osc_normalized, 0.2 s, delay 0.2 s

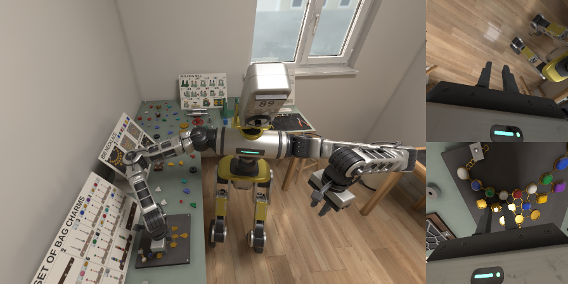R 403 -326 34, -1 0 -100, -98 -20 0, 25. L 340 213 317, 0 -1 -100, -87 -49 1, 24. Base. Camera 732 -73 877, -77 -10 -63, -12 99 -1

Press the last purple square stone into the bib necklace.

[-0.093, 0.000, 0.224, -0.001, 0.000, 0.362, 0.55, 0.000, 0.000, 0.000, 0.000, 0.000, 0.000, 0.56, 0.000, 0.000, 0.000]
